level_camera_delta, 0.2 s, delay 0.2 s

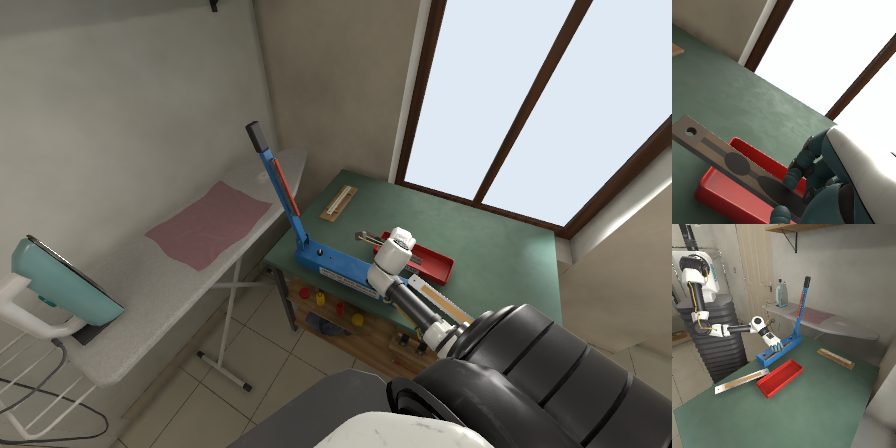R 186 670 526, 2 96 28, 50 -25 83, 7, tips 18 31 106, 18 62 108, 6 44 65, -10 42 57, -22 41 52. Base. Head -33 46. Camera 792, 0 72 69, 100 0 0

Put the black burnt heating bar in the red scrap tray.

R585536532476504501493t500502499i501496498m500500500r500500500l500500500 B500500500
